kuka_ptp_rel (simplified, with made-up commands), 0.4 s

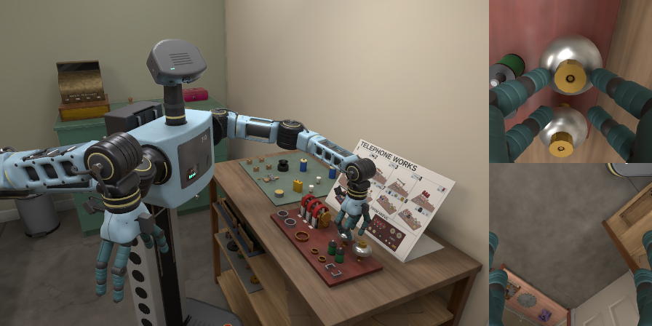R joints 61 125 -39 121 119 -103 -83, 250 -460 311, -1 1 -100, 0 100 1, 112, tips 19 -66 131, 19 66 131, -19 66 131, -19 -66 131. L joints 85 17 -92 52 -92 85 86, 603 132 85, 0 0 -100, 64 77 0, 31, tips 19 23 131, 19 -24 131, -19 -23 131, -19 23 131. Torso joints 692. Base. Camera 624 -822 735, -35 84 -41, 92 38 -1

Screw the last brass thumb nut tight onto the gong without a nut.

L: PTP_REL {A1 -0.12, A2 1.67, A3 0.30, A4 0.75, A5 -0.59, A6 0.11, A7 41.18}
L: GRIP(30.8)
